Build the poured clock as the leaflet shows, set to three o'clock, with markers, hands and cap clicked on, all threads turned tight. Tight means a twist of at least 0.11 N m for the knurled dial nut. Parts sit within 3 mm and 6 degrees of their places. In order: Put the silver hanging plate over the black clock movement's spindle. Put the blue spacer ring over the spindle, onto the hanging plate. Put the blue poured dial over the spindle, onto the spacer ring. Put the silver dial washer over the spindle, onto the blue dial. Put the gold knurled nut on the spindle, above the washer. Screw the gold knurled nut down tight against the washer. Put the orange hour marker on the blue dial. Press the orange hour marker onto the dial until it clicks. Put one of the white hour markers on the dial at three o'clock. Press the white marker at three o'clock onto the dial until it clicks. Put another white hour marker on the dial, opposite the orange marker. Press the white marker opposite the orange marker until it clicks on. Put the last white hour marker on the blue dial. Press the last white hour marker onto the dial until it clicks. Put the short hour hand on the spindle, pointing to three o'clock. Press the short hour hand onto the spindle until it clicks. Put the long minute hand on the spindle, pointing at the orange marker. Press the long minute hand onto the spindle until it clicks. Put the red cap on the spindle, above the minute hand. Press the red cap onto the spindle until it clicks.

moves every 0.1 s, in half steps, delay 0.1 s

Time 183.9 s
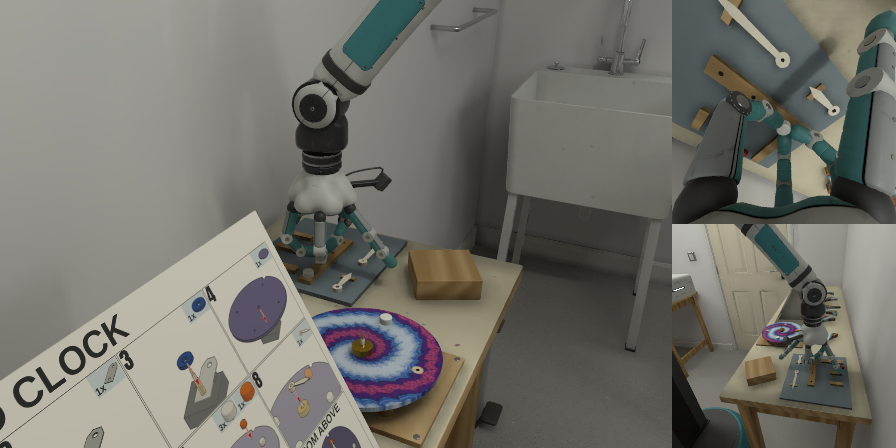C526 R497621474500600500437500423014t500485632i609465633m509512633r491513632l396466637e565487454

R541482411500494500500
R546484393500494500500
R548486387500494500500
R548486387500492500500
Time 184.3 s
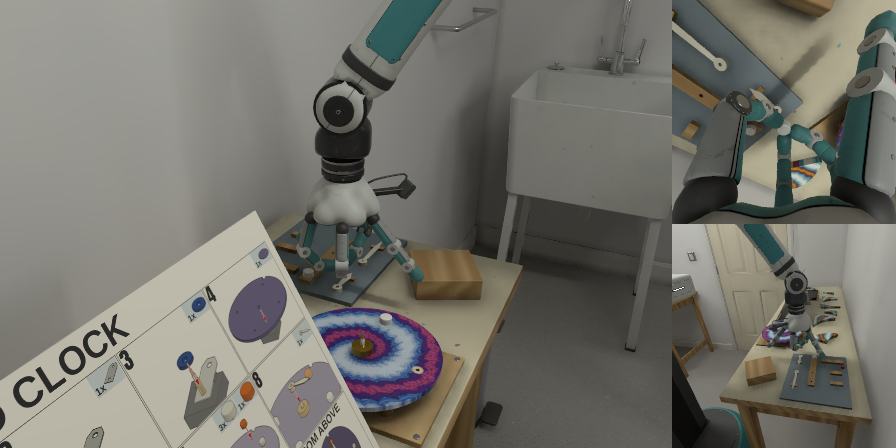C526 R505618454500600501440500420014t500485632i609465633m509512633r491513632l396466637e568476444

R548488387498492499500
R550488385498492499500
R550486385498494499500
R549486389498494499500
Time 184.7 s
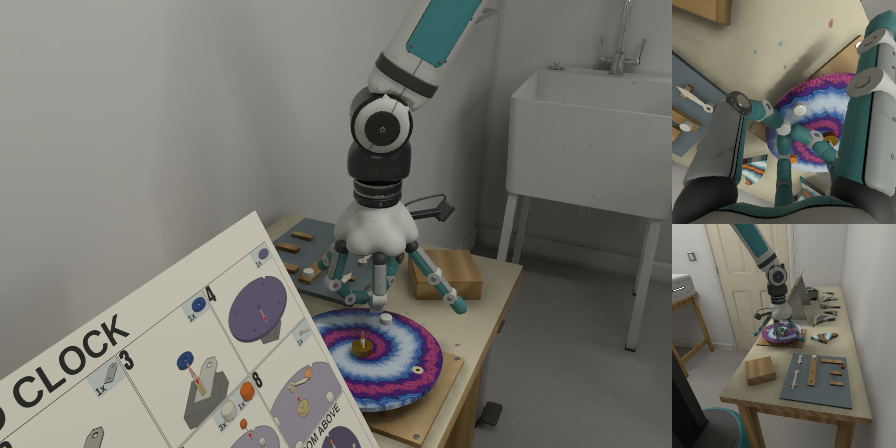C526 R515615428500600501445501417014t500485632i609465633m509512633r491513632l396466637e571468430

R546490397499494502500
R539498410499494502500
R530506428498494499500
R521520458
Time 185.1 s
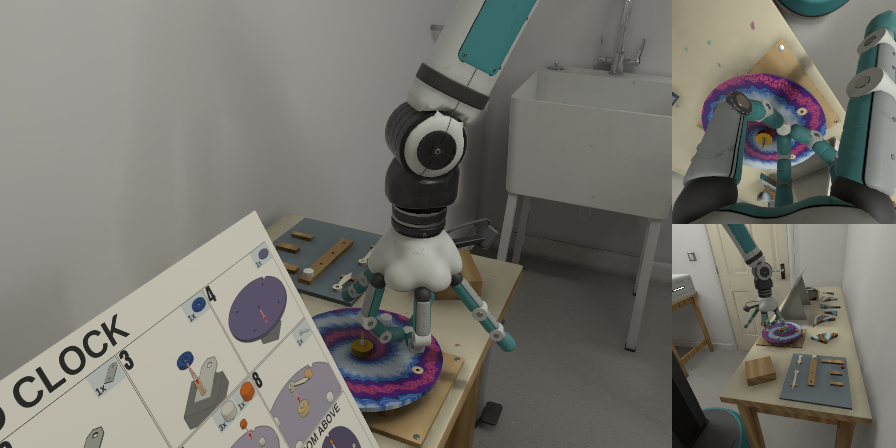C526 R524614407500600501448500414014t500485632i609465633m509512633r491513632l396466637e576464417

R510528483
R504520495m499499499
hold
hold
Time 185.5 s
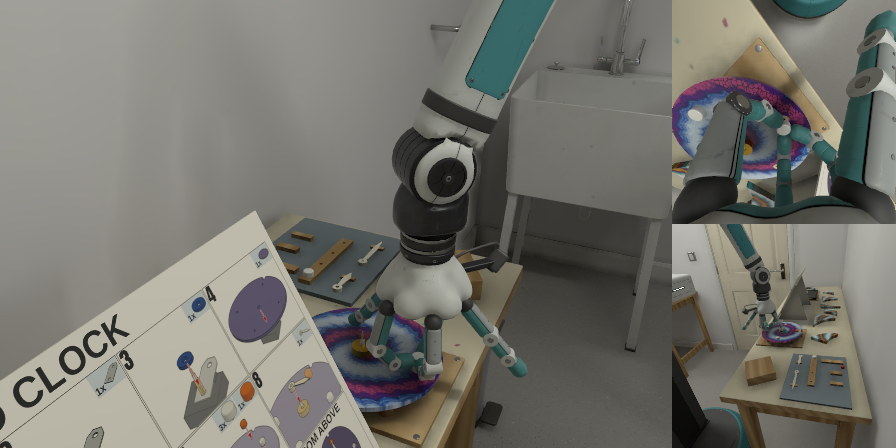C526 R526619403500600500449501414014t500485632i609465633m509512632r491513632l396466637e574467413

R504496501
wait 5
R502498501
R502500501
R502504501
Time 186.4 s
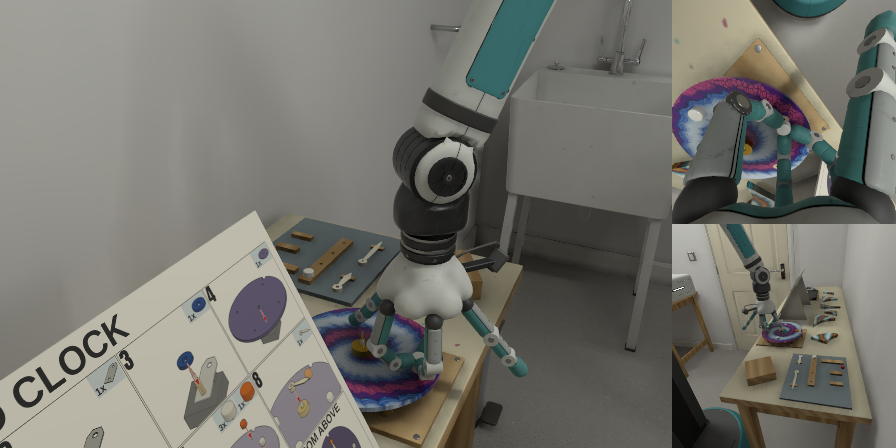C526 R526619403500600500449500414014t500485632i609465633m509512632r491513632l396466637e574467414

R502508501
R502510501
R503510500
R503506500
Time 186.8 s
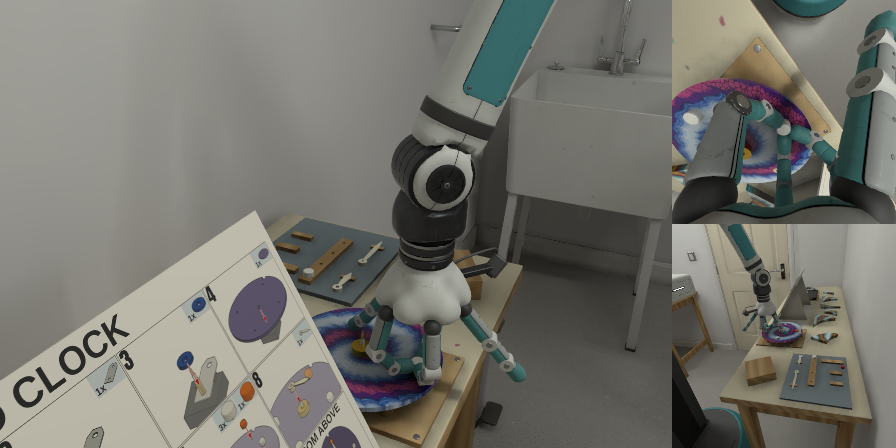C526 R526621403500600500449500414014t500485632i609465633m509512632r491513632l396466637e573468413

hold
hold
hold
hold
hold
